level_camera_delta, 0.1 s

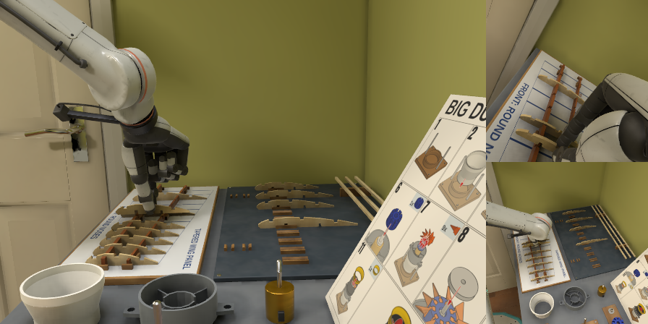R -191 240 838, 0 99 10, 11 -10 99, 0, tips 21 55 177, 23 76 178, 9 64 89, -15 61 80, -31 59 72. Base. Camera 288, -1 19 98, 100 3 0

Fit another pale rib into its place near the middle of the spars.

R500505500499500499501t501507498i501493498m500500500r500500500l501499501 B500500500
